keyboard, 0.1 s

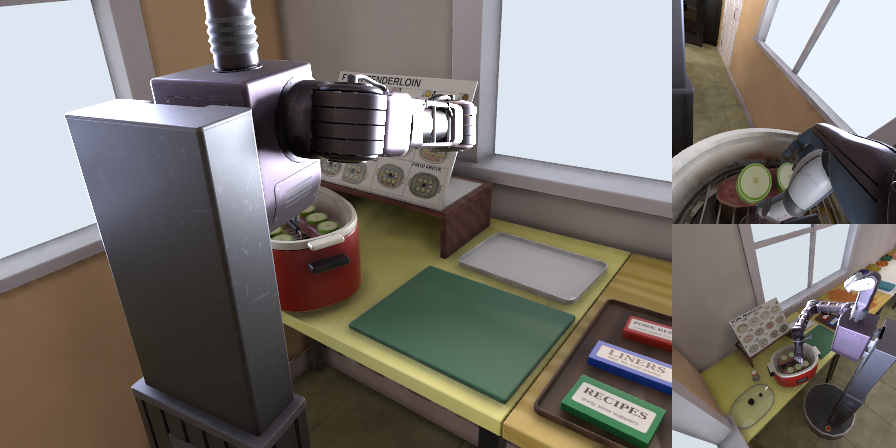R -156 450 999, -2 98 -20, -99 0 11, 40, tips 13 3 105, 12 75 105, 5 37 62, -8 34 56, -18 33 50. Base. Camera 628, -3 43 90, 100 8 0

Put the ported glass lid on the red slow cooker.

> r9 w12 e3 z20 index 0 1 0
